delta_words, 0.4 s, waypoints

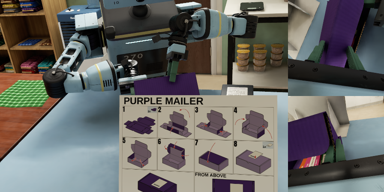R -88 578 1078, 12 13 -98, -99 2 -12, 2. L 46 525 1106, -26 84 -47, -15 45 88, 55. Base. Camera 695, -5 47 88, 99 10 0

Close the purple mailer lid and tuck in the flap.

R right 1 up 2 away 1 tipright 1 close 2 L left 1 up 9 away 5 tipaway 28 tipleft 5 close 1 B500500500
